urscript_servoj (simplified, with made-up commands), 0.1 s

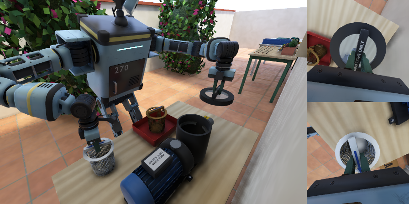R joints 97 80 -101 129 -109 72 -18, 332 -362 134, 1 0 -100, 94 -33 1, 16. L joints 101 33 -73 80 80 -100 145, 575 215 271, 0 -1 -100, 99 16 0, 17. Torso joints 453. Base. Camera 800 -475 592, -62 60 -50, 71 71 -3
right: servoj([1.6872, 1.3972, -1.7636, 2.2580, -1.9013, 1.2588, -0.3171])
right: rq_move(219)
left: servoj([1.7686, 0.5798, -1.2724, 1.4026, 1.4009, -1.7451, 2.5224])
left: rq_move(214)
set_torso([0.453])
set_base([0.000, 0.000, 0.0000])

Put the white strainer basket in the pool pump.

right: servoj([1.7072, 1.4109, -1.7426, 2.2766, -1.8731, 1.2896, -0.3139])
right: rq_move(234)
left: servoj([1.7693, 0.5810, -1.2717, 1.4049, 1.4017, -1.7463, 2.5234])
left: rq_move(255)
